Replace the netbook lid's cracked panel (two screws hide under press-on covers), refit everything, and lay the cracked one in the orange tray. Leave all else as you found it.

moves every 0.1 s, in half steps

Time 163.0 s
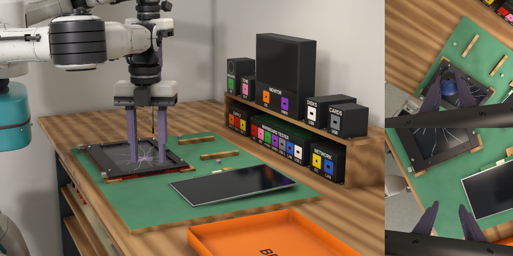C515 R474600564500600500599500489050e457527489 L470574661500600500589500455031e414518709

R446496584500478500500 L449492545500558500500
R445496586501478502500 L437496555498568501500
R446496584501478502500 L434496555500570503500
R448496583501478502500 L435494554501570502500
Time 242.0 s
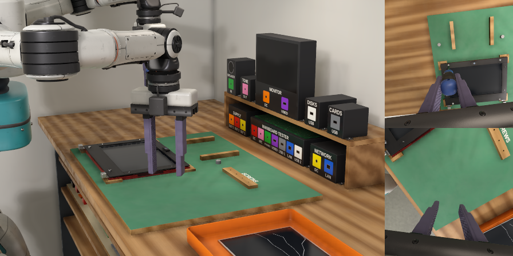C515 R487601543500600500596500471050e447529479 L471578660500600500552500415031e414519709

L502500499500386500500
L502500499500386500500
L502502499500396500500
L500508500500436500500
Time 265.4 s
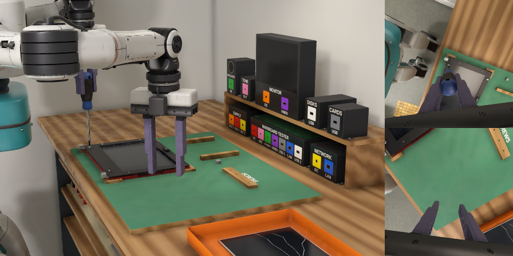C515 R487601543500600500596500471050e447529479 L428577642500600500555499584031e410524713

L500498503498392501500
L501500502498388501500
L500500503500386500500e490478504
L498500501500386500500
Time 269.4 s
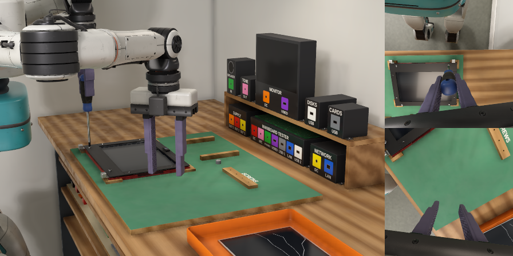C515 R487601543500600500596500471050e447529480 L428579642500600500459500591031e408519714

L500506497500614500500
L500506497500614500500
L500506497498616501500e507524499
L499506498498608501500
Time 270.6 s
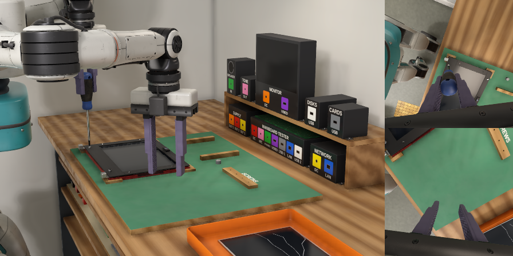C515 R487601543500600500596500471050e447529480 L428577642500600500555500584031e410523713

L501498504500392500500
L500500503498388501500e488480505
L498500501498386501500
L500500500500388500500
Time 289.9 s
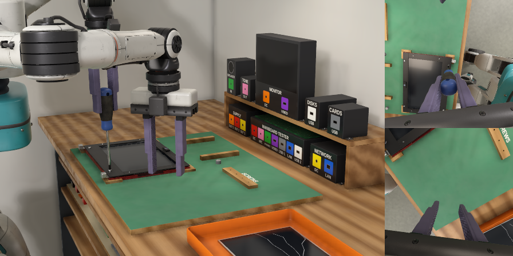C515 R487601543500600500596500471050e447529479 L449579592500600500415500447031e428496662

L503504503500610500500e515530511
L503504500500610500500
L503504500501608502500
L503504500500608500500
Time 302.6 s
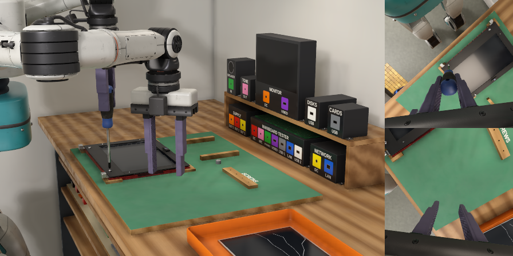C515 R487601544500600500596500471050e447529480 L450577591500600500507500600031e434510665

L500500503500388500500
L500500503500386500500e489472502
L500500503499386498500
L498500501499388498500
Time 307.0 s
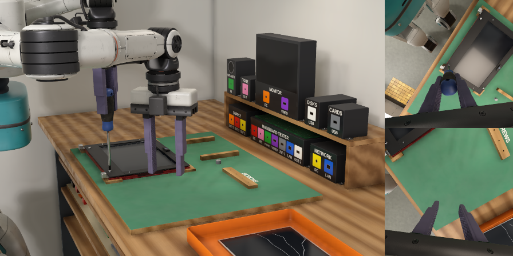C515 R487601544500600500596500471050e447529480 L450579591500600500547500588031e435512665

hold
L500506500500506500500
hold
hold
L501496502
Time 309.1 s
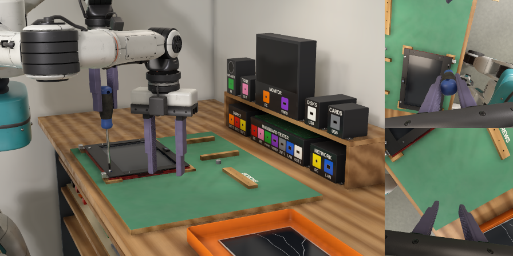C515 R487601543500600500596500471050e447529480 L449578592500600500434500425031e425490660

L500500497500388500500
L500500497500388500500
L500498497500386500500
L502498499500386500500
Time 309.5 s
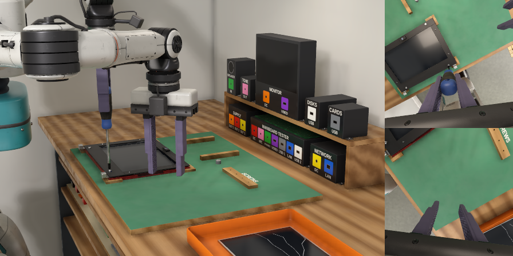C515 R487601544500600500596500471050e448529480 L449578591500600500516500401031e420483655

L502500499502388499500e467466462
L502500499502388499500
L502500499500396500500
L502508499500436500500
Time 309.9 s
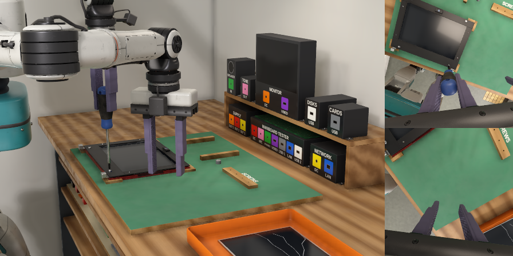C515 R487601543500600500596500471050e447529480 L449578591500600500584500446031e413476647

L502514499500486500500
L498510501500546500500
L497506503500592500500
L497506503500612500500
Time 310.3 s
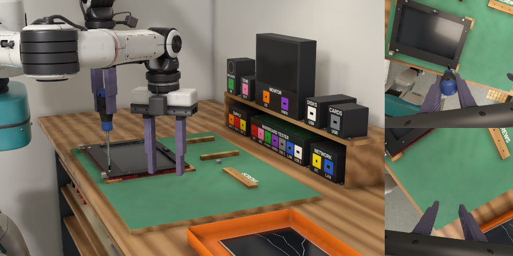C515 R487601543500600500596500471050e447529480 L449579591501600500568500426031e415478649

L498506504500616503500
L498506504500616503500
L498506504498614501500e526534530
L498506504498614501500
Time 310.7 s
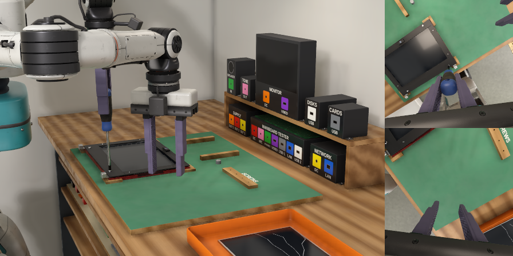C515 R487601544500600500596500471050e447529480 L449579591500600500488500401031e421485656

L500506503500616500500
L501506504501616502500
L503506503500616503500
L503506503498616501500
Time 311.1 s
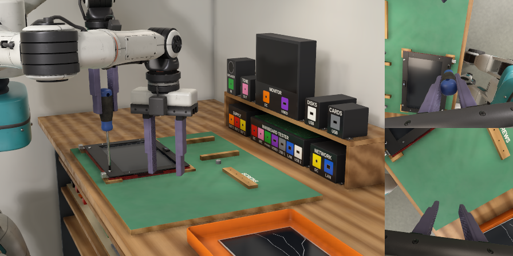C515 R487601543500600500596500471050e447529479 L449579592500600500416501446031e427493661

L503506503500616500500e517534517
L503506503500616500500
L504506502501614502500
L503506500501614502500
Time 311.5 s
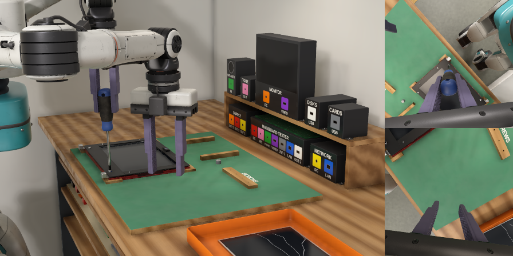C515 R487601543500600500596500471050e447529479 L449579592500600500404500529031e430500664

L503506500500616500500e514530507
L503506500500616500500
L503506500500616500500
L502506499501616502500
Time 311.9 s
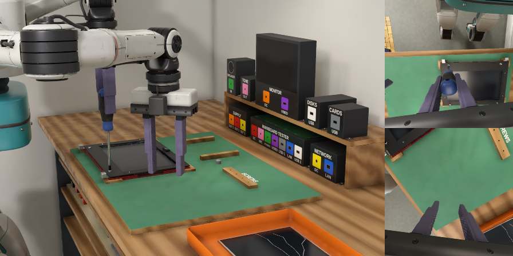C515 R487601544500600500596500471050e447529480 L450579592501600500461500592031e433507665

L502506499501614502500
L502506499500614500500e507524502
L502506499498608501500
L500506500500568500500
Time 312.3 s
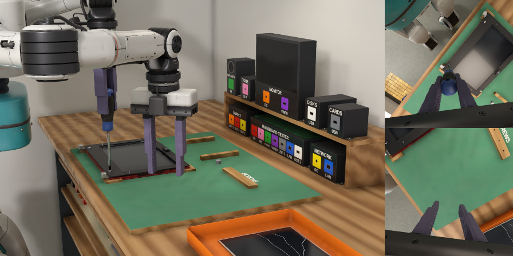C515 R487601544500600500596500471050e447529480 L450579591500600500542500591031e435512665

L500506500500524500500
hold
hold
L500496500
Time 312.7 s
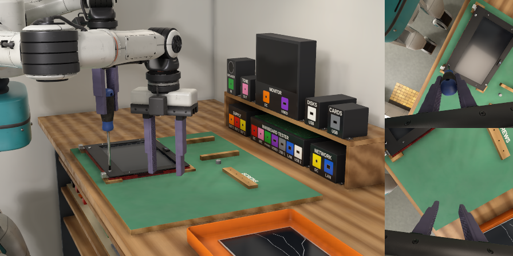C515 R487601544500600500596500471050e447529480 L450579591500600500551500586031e435512665

L500488500500494500500
L501488502500456500500
L500494503500416500500
L500500503500400500500e492476499
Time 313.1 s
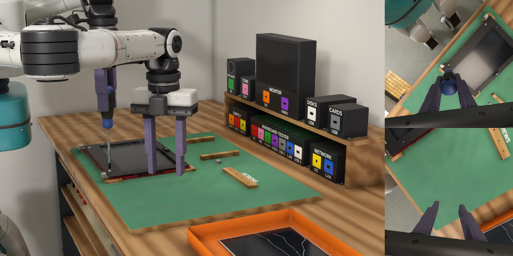C515 R487601544500600500596500471050e447529480 L450578591500600500520500598031e434510665

L500500503500398500500
L500498503500396500500
L498500501500396500500
L498500501500396500500e489472499
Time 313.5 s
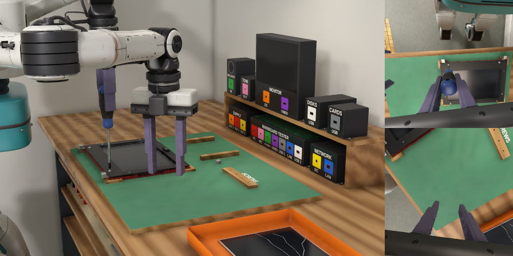C515 R487601544500600500596500471050e447529480 L450578592500600500444500583031e432505665

L498500501500396500500
L498500501499396498500
L497500500499396498500
L497500500500396500500e485468492
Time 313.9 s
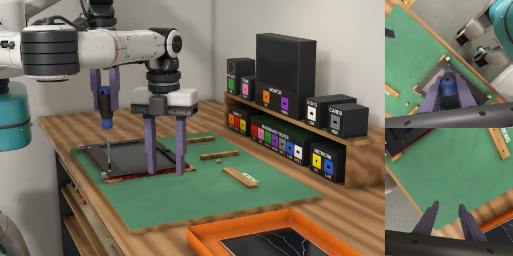C515 R487601544500600500596500471050e447529480 L449578592500600500402500517031e430499664

L497500500500396500500
L499500498500396500500
L497500497500396500500
L499500498500396500500e479466482
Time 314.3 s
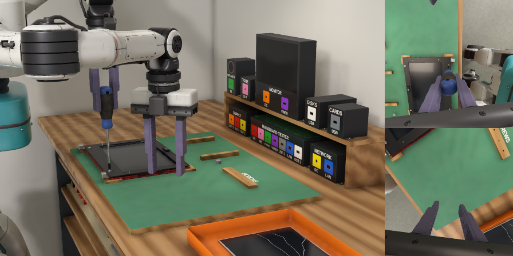C515 R487601544500600500596500471050e447529480 L449578592500600500419500441031e426492661

L499500498499404498500
L499506498499440498500
L500514500500488500500
L501512502501544502500
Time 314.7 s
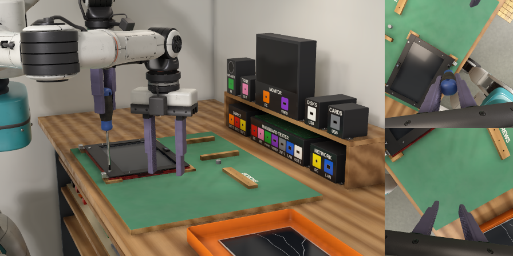C515 R487601544500600500596500471050e447529480 L449579592500600500452500412031e423488659

L501506502500588500500
L500506503500608500500
L503506503500612500500
L503506503501612502500e519534515
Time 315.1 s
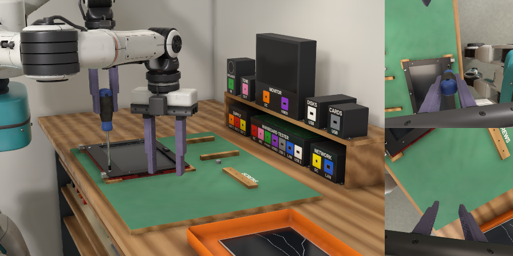C515 R487601544500600500596500471050e447529480 L449579592501600500405501467031e428495662

L504506502501612502500
L503506500500612500500
L503506500500612500500
L503506500498612501500e512530508
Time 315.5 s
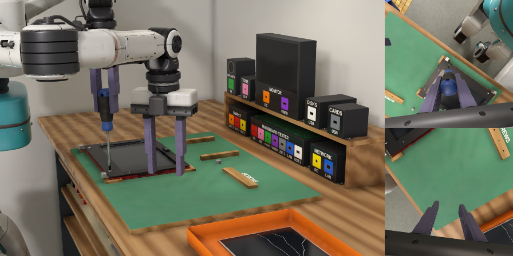C515 R487601544500600500596500471050e447529480 L449579592501600500413500549031e431502664

L503506500498614501500
L502506499500614500500
L502506499500606500500
L502506499501566502500
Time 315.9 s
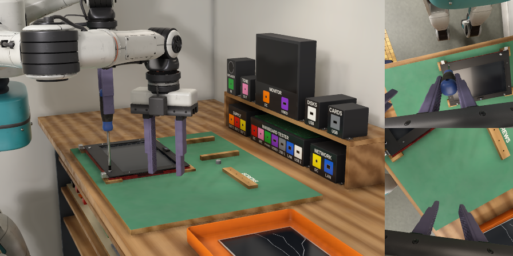C515 R487601543500600500596500471050e447529480 L450579592501600500476500597031e433508665

L502506499500524500500
L500506500500508500500
hold
hold
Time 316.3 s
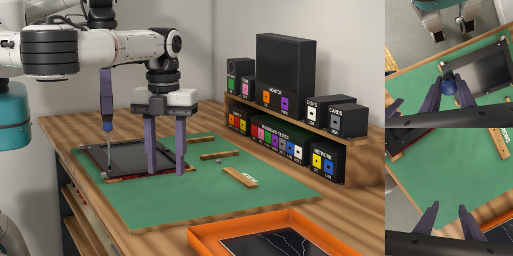C515 R487601544500600500596500471050e447529480 L450579592500600500486500599031e434508665

L500506500500536500500
L502506499500570500500
L502506499500582500500
L502506499500578500500e504514502
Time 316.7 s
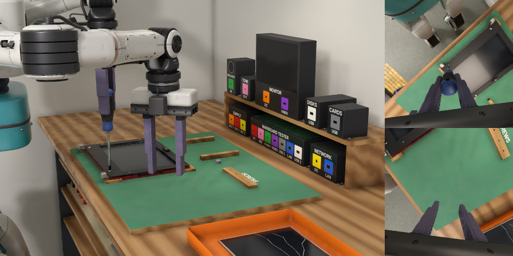C515 R487601544500600500596500471050e447529480 L450579591500600500525500597031e435511665

L500506500500550500500
L500506500500520500500
hold
hold
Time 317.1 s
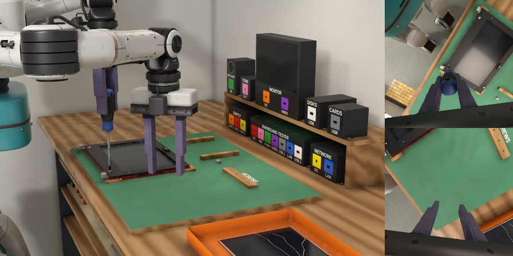C515 R487601544500600500596500471050e447529480 L450579591500600500544500590031e435512665

L500496500500494500500
L500486500500484500500
L500478500500486500500
L503476503500486500500
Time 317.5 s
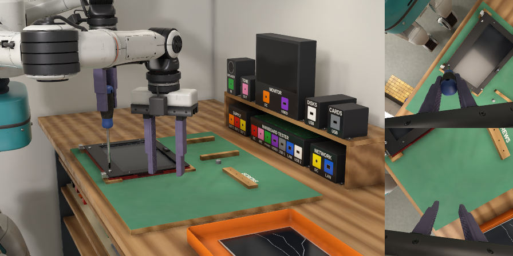C515 R487601543500600500596500471050e447529480 L450577591500600500537500593031e434510665

L514482507500454500500
L526492512500414500500
L533496514500398500500
L533496514500394500500e490476501
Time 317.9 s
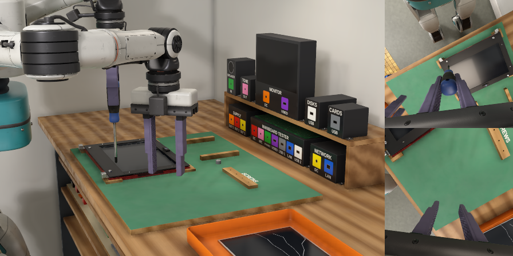C515 R487601544500600500596500471050e447529480 L455574593500600500483500599031e433507665

L530496513499394498500
L530494513499394498500
L533496514500394500500
L532496515500394500500
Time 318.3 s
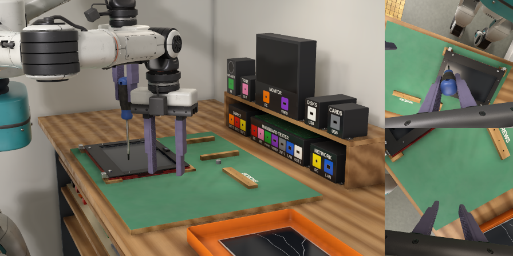C515 R487601544500600500596500471050e447529480 L462573596500600500416500554031e431503665

L530496513499394498500
L530496513499394498500e492478491
L530496513500394500500e492478485
L532494512502394499500e494482484
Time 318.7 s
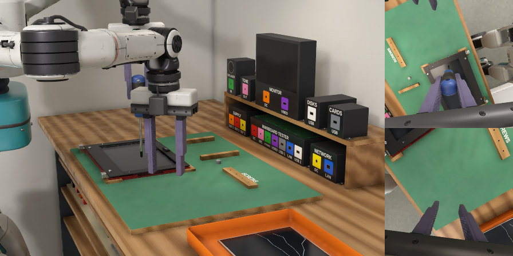C515 R487601544500600500596500471050e447529480 L469573599500600500403500476031e430498663

L532496512502394499500e494486484
L532496515500396500500e494486484
L532496515499396498500
L532496512500394497500
